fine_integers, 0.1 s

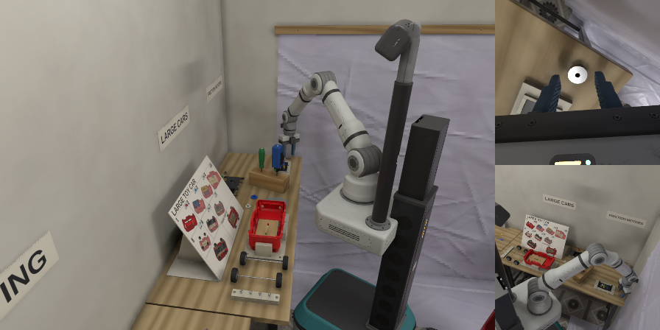R 597 -258 32, 0 0 -100, -42 -91 0, 46. Camera -390 1251 867, 58 -68 -45, -76 -64 -2
59666,-25785,3166,-30663,6673,74,4583

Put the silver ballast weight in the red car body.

59813,-25846,1852,-30662,6673,82,4583
